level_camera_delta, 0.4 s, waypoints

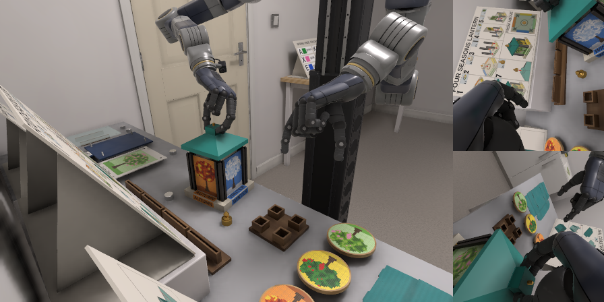R -42 233 645, -26 91 -33, 79 1 -61, 27, tips 15 23 124, 23 65 125, 6 65 125, -10 43 56, -22 42 51. L 141 219 453, -19 89 -43, 98 13 -16, 55, tips 15 1 125, 15 -95 125, 6 -44 74, -10 -40 66, -21 -40 60. Base. Camera 1204, -3 42 91, 100 6 0

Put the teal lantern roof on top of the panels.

R501515502497501500485t501518496i499491497m499492497r500500500l501500500 L500500500500501500501t500500500i500500500m500500499r500500500l500500500 B500500500
